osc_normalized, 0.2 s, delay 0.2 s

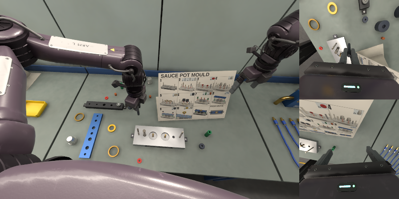R 599 -331 1133, 0 0 -100, 48 -88 0, 110. L 439 145 1049, 0 1 -100, 98 -18 0, 11. Base. Camera 129 15 1578, 57 13 -81, 21 -98 0

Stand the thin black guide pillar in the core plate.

[0.000, 0.000, 0.000, 0.000, 0.000, 0.000, -1.00, -0.071, -0.271, -0.056, 0.003, 0.002, -0.019, 1.00, 0.000, 0.000, 0.000]
